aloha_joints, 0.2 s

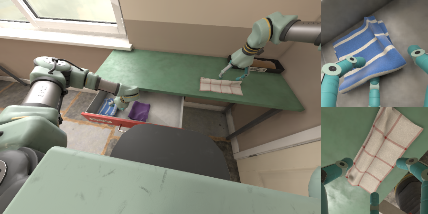R joints 112 34 -125 75 -95 76 13, 639 -281 850, 21 -1 -98, -98 0 -21, 84, tips 0 -49 147, 43 25 147, -43 25 147. L joints 83 41 -122 110 -164 117 39, 444 366 656, 12 63 -77, 99 -7 9, 55, tips 0 70 146, 23 -13 147, -10 -6 147. Torso joints 220. Base. Head 10 56. Camera 96 12 1243, 55 10 -83, 17 -98 0
[1.455, 0.711, -2.130, 1.917, -2.862, 2.035, 0.677, 0.39, 0.000, 0.070, 0.146, 0.023, -0.013, 0.147, -0.010, -0.006, 0.147, 1.953, 0.591, -2.185, 1.308, -1.651, 1.320, 0.235, 0.59, 0.000, -0.049, 0.147, 0.043, 0.025, 0.147, -0.043, 0.025, 0.147, 0.220, 0.000, 0.000, 0.000, 0.175, 0.978]

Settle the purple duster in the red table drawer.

[1.464, 0.748, -2.129, 1.958, -2.846, 1.998, 0.702, 0.39, 0.000, 0.070, 0.146, 0.023, -0.014, 0.147, -0.010, -0.006, 0.147, 1.953, 0.591, -2.185, 1.309, -1.651, 1.319, 0.236, 0.59, 0.000, -0.050, 0.147, 0.043, 0.025, 0.147, -0.043, 0.025, 0.147, 0.220, 0.000, 0.000, 0.000, 0.175, 0.978]
